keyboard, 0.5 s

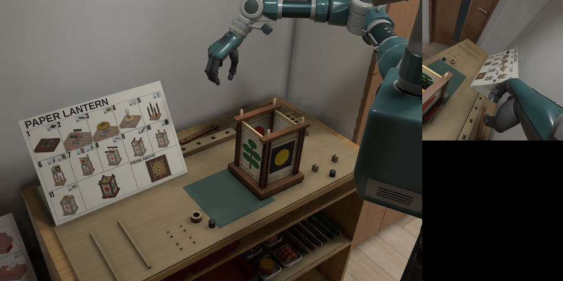R 40 602 1180, 0 100 0, -86 0 -51, 34, tips 15 22 125, 23 71 126, 6 71 125, -10 40 66, -22 39 60. Base. Camera 881, 0 58 82, 100 0 0

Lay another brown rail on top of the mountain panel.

> a39 f89 w41 e37
